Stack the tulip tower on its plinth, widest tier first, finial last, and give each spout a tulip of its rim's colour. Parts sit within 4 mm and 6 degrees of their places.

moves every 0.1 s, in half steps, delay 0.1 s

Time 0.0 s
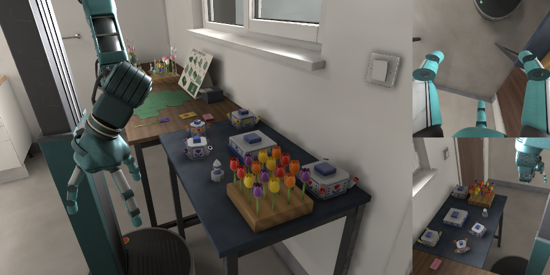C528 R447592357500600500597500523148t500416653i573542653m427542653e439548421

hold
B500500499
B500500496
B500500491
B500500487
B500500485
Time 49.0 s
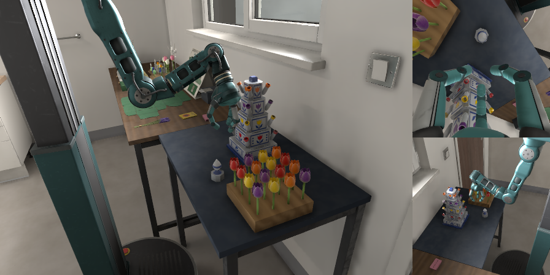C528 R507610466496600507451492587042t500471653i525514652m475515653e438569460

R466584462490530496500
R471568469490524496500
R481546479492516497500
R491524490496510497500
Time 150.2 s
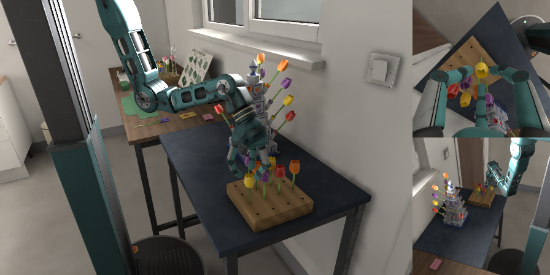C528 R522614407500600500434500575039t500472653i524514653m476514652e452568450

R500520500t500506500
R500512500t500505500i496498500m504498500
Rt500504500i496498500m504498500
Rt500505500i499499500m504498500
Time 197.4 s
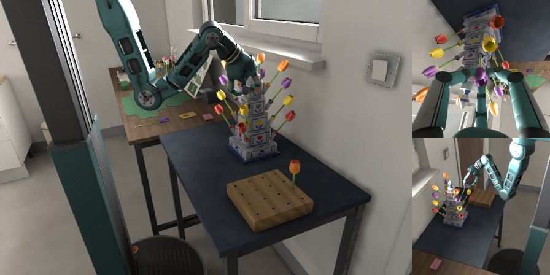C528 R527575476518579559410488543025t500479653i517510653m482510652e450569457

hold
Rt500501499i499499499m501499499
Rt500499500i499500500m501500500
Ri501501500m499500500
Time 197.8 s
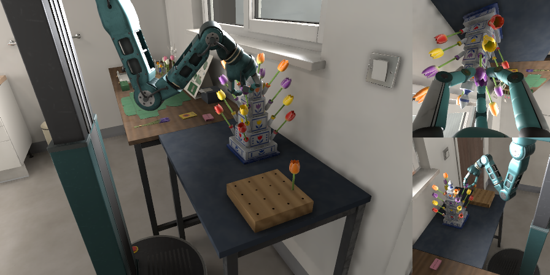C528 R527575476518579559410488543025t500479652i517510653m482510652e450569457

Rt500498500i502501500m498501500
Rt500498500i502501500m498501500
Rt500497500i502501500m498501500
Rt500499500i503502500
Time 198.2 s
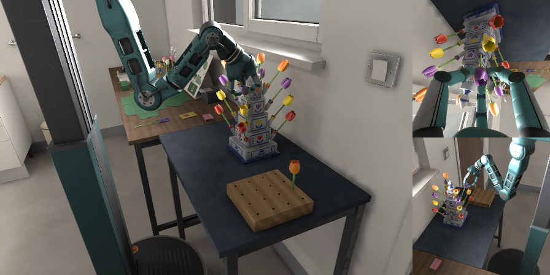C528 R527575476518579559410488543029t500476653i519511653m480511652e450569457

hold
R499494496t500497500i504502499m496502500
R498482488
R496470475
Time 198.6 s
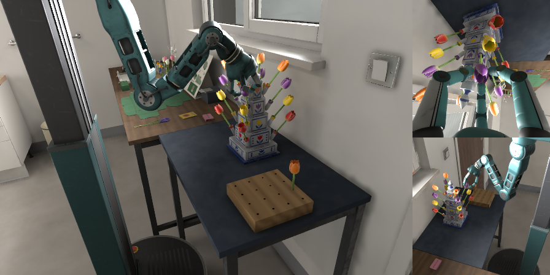C528 R526574476518579559410488543033t500475653i522513653m479512653e450569457

R496460465498500502500
R506472452493502503500
R526500440489504504500
R542530432485506508500
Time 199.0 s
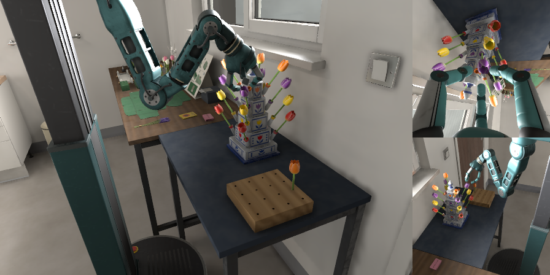C528 R527568467517581556411489544039t500472653i524514652m476514653e458566453

R550550429480508509500
R552562430480510509500
R552566432480510509500
R550568431480508509500
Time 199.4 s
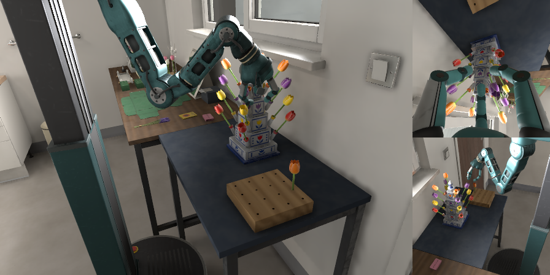C528 R536577453515588545414489550039t500472653i524514652m476514653e463565450

R550568429480508509500
R551568427480508509500
R549568427480508509500
R548568431480506509500
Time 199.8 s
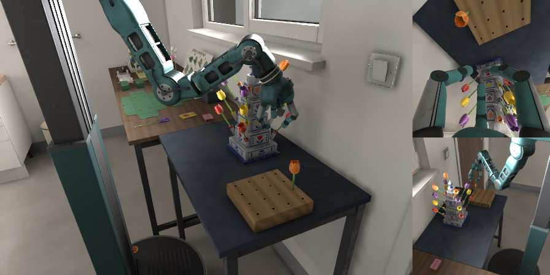C528 R547592437509594532418489556039t500472653i524514652m476514653e470561447

R545566435482506509500
R536556445485506508500
R523540461487504504500
R513524480492502501500
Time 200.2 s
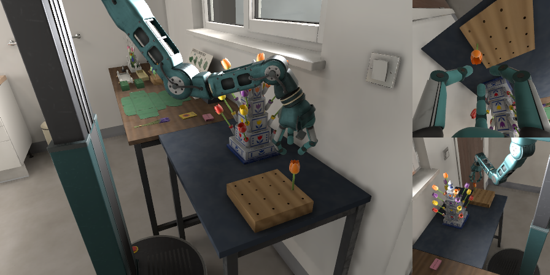C528 R557607421502598519421490561039t500472653i524514652m476514653e480555443

R505510493
hold
hold
hold
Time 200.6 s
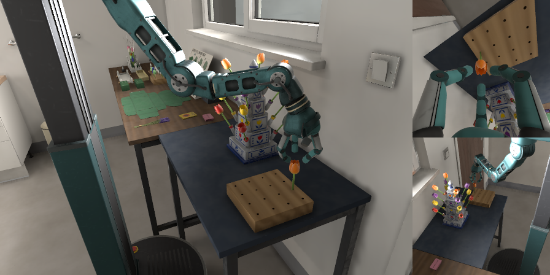C528 R558609419502599517422491561039t500472653i524514652m476514653e481554442

R501512504
R501526506
R501534506
R501536506t500503500i498499500m503498500
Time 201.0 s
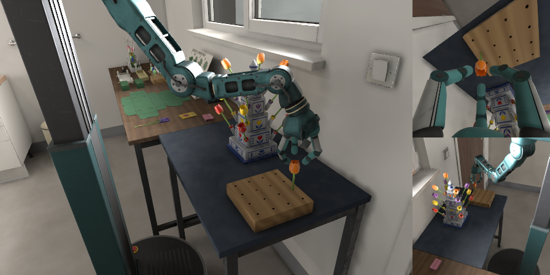C528 R558613420503599517422492562039t500472653i524514652m476514653e480554443

R501530506t500505500i496498500m505497500
R501522506t500505500
R501512504t500505500i496498500m505497500
Rt500505500i496498500m505497500
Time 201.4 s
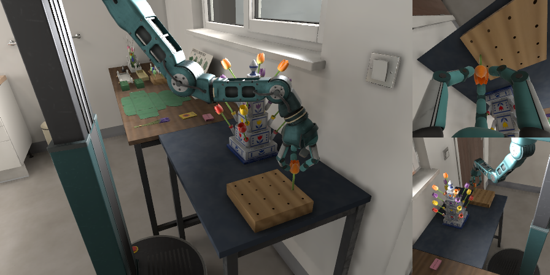C528 R558619421503599517422491561030t500477653i521512652m480512653e481554443

Rt500505500i496498500m505497500
Rt500503500i496498500m502499500
R498498500t500502499i497498499m504498498
R498486500
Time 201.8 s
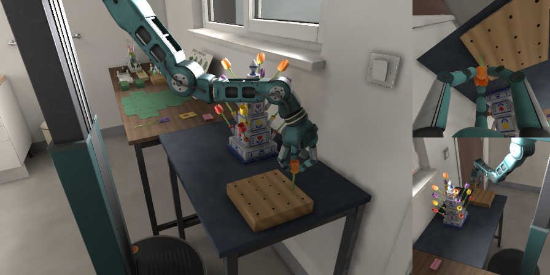C528 R558619421503599517422492562025t500480653i519511653m482510653e481554443

R500468500t500502498
R500440500
R497416504502498500500
R488406520507490497500
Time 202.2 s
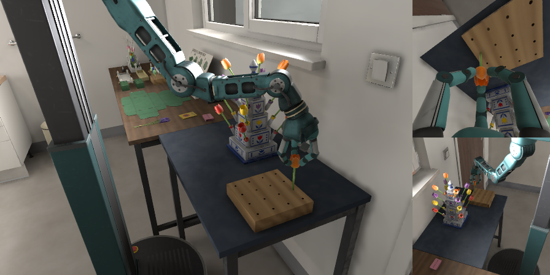C528 R558609421503599517422492562025t500480652i519511653m483510653e480555444

R478406537512480492500
R467414549514472488500
R462420557516468487500
R459426562516466487500
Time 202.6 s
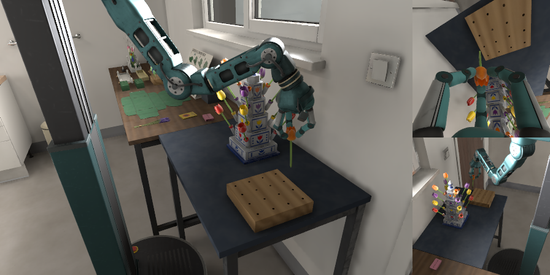C528 R553589430507596525412494548024t500480652i519511653m483510653e475558444

R461426566514466486500
R462426569515468484500
R462428571513468484500
R460428570513468484500
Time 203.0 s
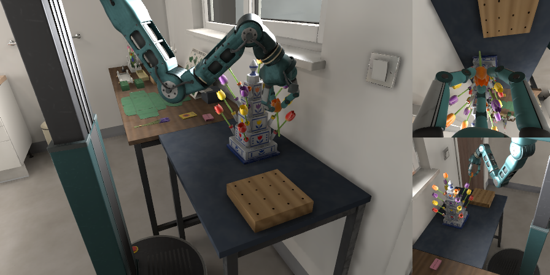C528 R546575443510593536404500527024t500480652i519511653m483510653e472560445

R460426572513468484500
R459428574513468486500
R457430574513468486500
R456438570510468488500
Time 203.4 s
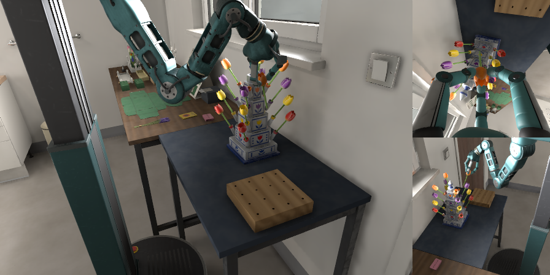C528 R537559459512588545401511504024t500480652i518511653m483510653e472560447

R457448564510470491500
R465466549507478495500
R476482533505486497500
R489494516
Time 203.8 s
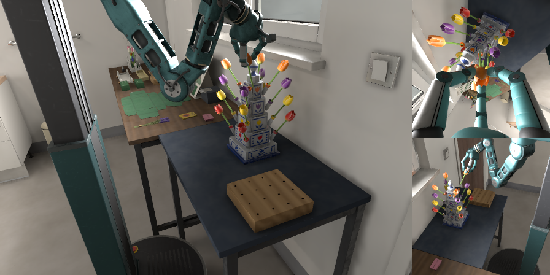C528 R528548472509585552403519485024t500480652i518511653m483510652e474559448

R497498506t500502500i498498498m502499499
R500500500
R500500500502500500500
hold
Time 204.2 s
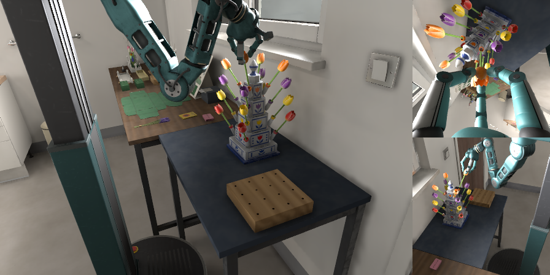C528 R526547475508584553404520483024t500480653i518511652m483510652e473560449

R502502500
R503508505498500500500
R502518511496500497500
R504526515498502498500
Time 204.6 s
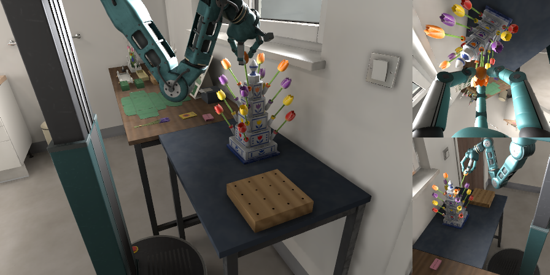C528 R526548475508584553404520483024t500480653i518511652m483510652e473560449

R505530517
R508532515
R506530513
R503526507502500498500
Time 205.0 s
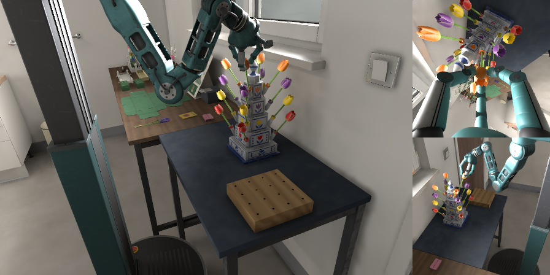C528 R528555479509584553404521483024t500480653i518511652m483510652e467563453

R502520502507500497500
R500510500
hold
R500500500
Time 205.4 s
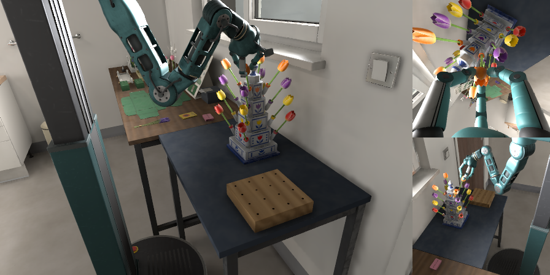C528 R528558479510583555404522484024t500480653i518511652m483510652e463565453

R500500500
hold
hold
Ri499498499
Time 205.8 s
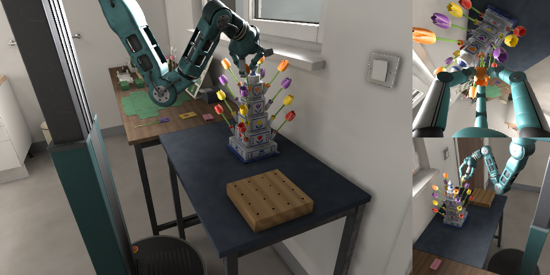C528 R528558479510583555404523484024t500480653i518511652m483510652e463565453

Rt500502499i499499500m501499500
R500500500t500501500i500499500m500499500
Rt500499500m499500500
Rt500498500i501500500
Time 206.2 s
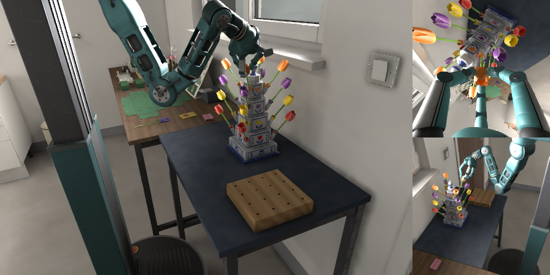C528 R528558479510583555404523484025t500480653i519511652m483510653e463565453

Rt500498500i502501500m498501500
Rt500497500i503502500m498501500
Rm498501500
Rt500498500i501501500m498501500
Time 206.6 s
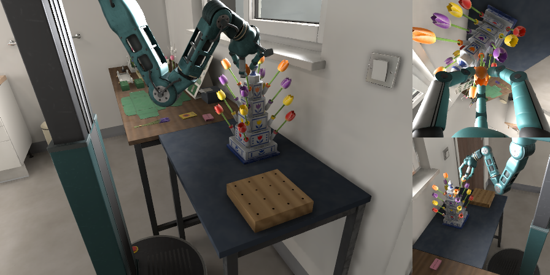C528 R528558479510583555404523484030t500477653i521512652m481511653e463565453

R500498500t500498500m498501500
R499490494t500493500i505503501m493504500
R498476486t500488500i510506501m489506500
R501456472500500498500t500488499i511506500m488507499
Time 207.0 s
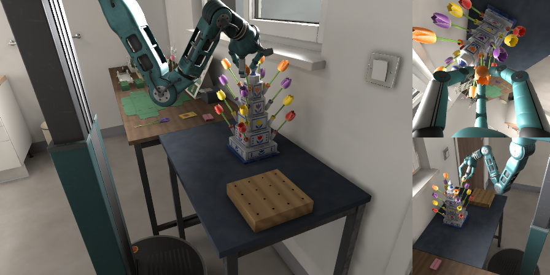C528 R528557479510583555404523484035t500474653i522513652m478512653e464564453

R505440460499500496500m492505500
R517432456495498493500
R532432457493498491500
R530446466493498491500
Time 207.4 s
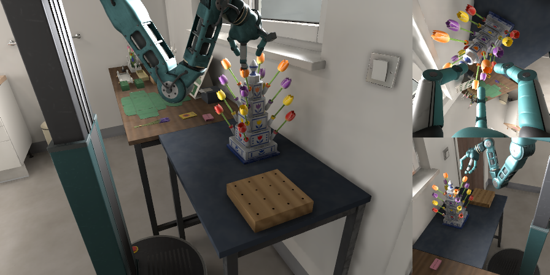C528 R530544470513584553405526483059t500462652i533519652m467519653e478557445

R520464479495498493500
R508484491
hold
hold
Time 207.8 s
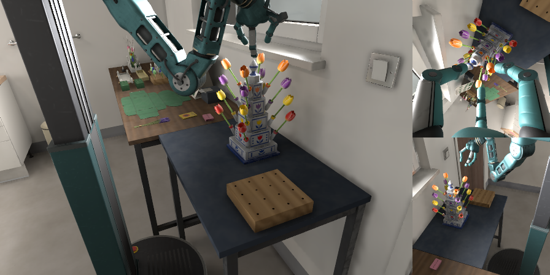C528 R534537466516584551406529481060t500462652i533519652m467519653e482553442

R500500500
hold
hold
hold
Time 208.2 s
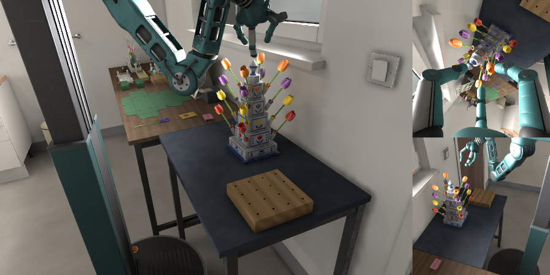C528 R534537466516584551406530481060t500462652i533519652m467519653e482553442

hold
hold
hold
hold
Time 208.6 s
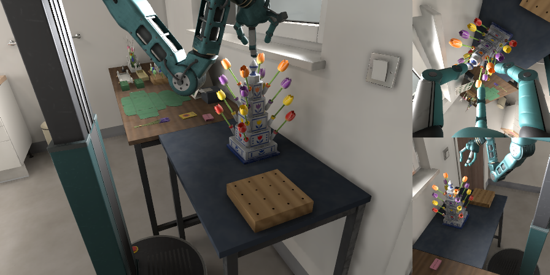C528 R534537466516584551406530481060t500462652i533519652m467519653e482553442

hold
hold
hold
hold
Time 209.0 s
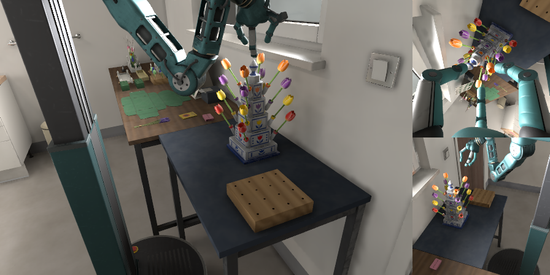C528 R534537466516584551406530481060t500462652i533519652m467519653e482553442

hold
hold
hold
hold
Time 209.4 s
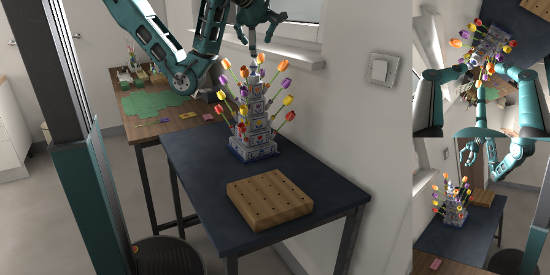C528 R534537466516584551406530481060t500462652i533519652m467519653e482553442

done
